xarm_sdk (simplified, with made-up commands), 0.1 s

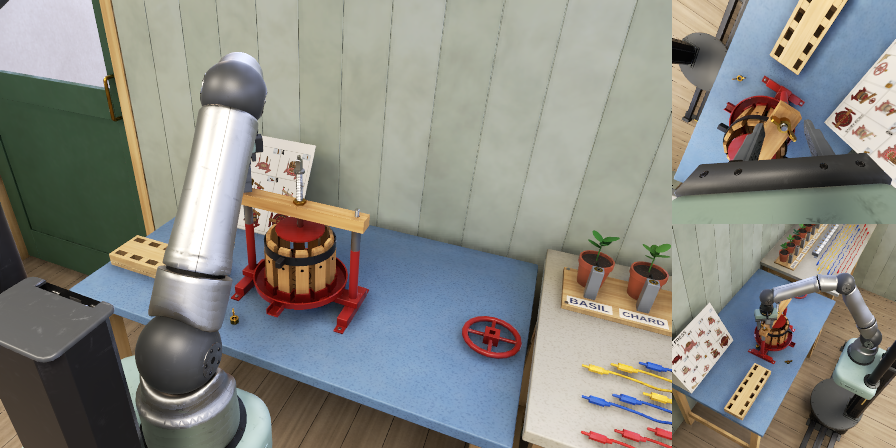R 569 229 300, 0 0 -100, 78 62 0, 56. Base. Camera -347 -399 832, 79 34 -51, 40 -92 2
arm.set_servo_cartesian([569.3, 228.5, 300.5, 180.0, 0.1, 128.4])
arm.set_gripper_position(430)
base.move(0.0, 0.0, 0.0)

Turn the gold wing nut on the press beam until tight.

arm.set_servo_cartesian([568.5, 229.2, 290.5, 180.0, 0.1, 131.4])
arm.set_gripper_position(121)
base.move(0.0, -0.1, 0.0)
